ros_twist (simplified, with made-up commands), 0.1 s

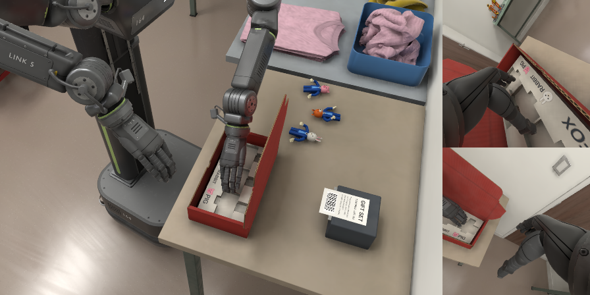R 414 -391 1089, 0 0 -100, 100 0 0, 81, tips 13 -10 103, 18 89 104, 3 90 105, -11 90 102, -24 88 86. L 480 -179 830, 17 2 -98, -20 98 -2, 81, tips 13 16 100, 17 -91 103, 3 -94 103, -11 -95 99, -23 -92 83. Base. Camera 796 -738 1760, -33 52 -79, 85 53 0

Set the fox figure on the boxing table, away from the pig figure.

right_twist: {linear: {x: 0.000, y: 0.000, z: 0.000}, angular: {x: 0.00, y: 0.00, z: 0.00}}
right_gripper: {position: 0.081}
right_thumb: {thumb_x: 0.000, thumb_y: 0.000, thumb_z: 0.000}
right_index: {index_x: 0.000, index_y: 0.000, index_z: 0.000}
right_middle: {middle_x: 0.000, middle_y: 0.000, middle_z: 0.000}
right_ring: {ring_x: 0.000, ring_y: 0.000, ring_z: 0.000}
right_little: {little_x: 0.000, little_y: 0.000, little_z: 0.000}
left_twist: {linear: {x: -0.030, y: -0.001, z: 0.167}, angular: {x: 0.00, y: 0.00, z: 0.00}}
left_gripper: {position: 0.081}
left_thumb: {thumb_x: 0.000, thumb_y: 0.000, thumb_z: 0.000}
left_index: {index_x: 0.000, index_y: 0.000, index_z: 0.000}
left_middle: {middle_x: 0.000, middle_y: 0.000, middle_z: 0.000}
left_ring: {ring_x: 0.000, ring_y: 0.000, ring_z: 0.000}
left_little: {little_x: 0.000, little_y: 0.000, little_z: 0.000}
cmd_vel: {linear: {x: 0.000, y: 0.000}, angular: {z: 0.00}}
